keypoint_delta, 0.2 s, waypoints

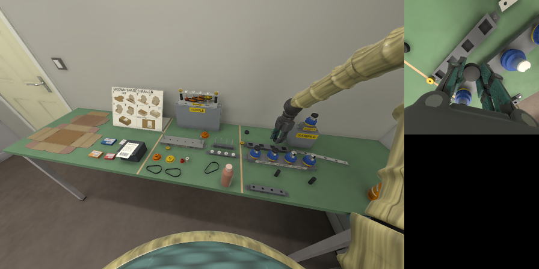R 475 573 634, 0 100 1, 31 1 -95, 34. Base. Camera 1576, 0 65 76, 100 0 0

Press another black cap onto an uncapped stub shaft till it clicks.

R534494457512500467491499530 B500500500
